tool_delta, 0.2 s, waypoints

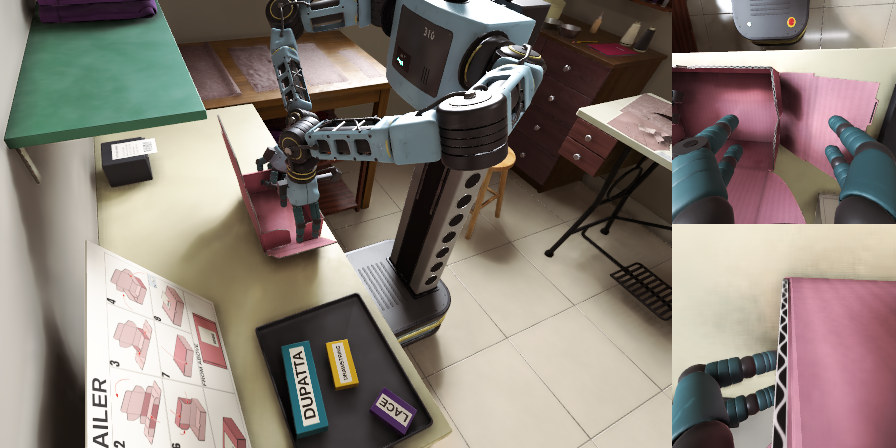R -156 704 840, -48 85 -20, 43 4 -90, 8, tips 19 -10 105, 19 15 108, -19 12 104, -19 -10 104. L -41 606 621, -4 100 8, 41 9 -91, 93, tips 19 54 131, 19 -55 131, -19 -55 131, -19 56 131. Base. Camera 1517, 5 71 71, 100 -7 0

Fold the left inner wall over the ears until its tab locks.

R502500504502497500497t500503492i500498498m500494494r500503498 L500527494501500500481t500489498i500512499m500512499r500488500 B500500500
